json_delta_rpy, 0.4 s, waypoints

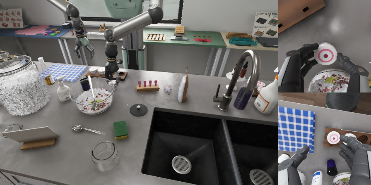R 398 -242 1057, 0 0 -100, -22 98 0, 78, tips 0 -50 145, 23 46 147, 0 46 147, -23 47 147. L 563 24 968, 10 -4 -99, 49 87 1, 54, tips 0 39 144, 23 -24 146, 0 -32 146, -23 -23 146. Base. Camera 1437 415 1597, -77 -18 -62, -21 98 -3

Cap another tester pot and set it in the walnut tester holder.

{"right": {"position": {"x": 0.4, "y": -1.2, "z": -0.6}, "thumb": {"thumb_x": 0.0, "thumb_y": 0.4, "thumb_z": 0.0}, "index": {"index_x": 0.0, "index_y": -0.3, "index_z": -0.1}, "middle": {"middle_x": 0.0, "middle_y": 0.4, "middle_z": 0.0}, "ring": {"ring_x": 0.0, "ring_y": -0.4, "ring_z": -0.2}}, "left": {"position": {"x": 6.6, "y": -4.9, "z": -7.5}, "rotation": {"roll": 1.1, "pitch": 2.1, "yaw": 0.0}, "grip": 0.31, "thumb": {"thumb_x": 0.0, "thumb_y": -32.7, "thumb_z": -8.9}, "index": {"index_x": 0.0, "index_y": 18.8, "index_z": -6.0}, "middle": {"middle_x": 0.0, "middle_y": 17.8, "middle_z": -4.0}, "ring": {"ring_x": 0.0, "ring_y": 17.5, "ring_z": -5.4}}}
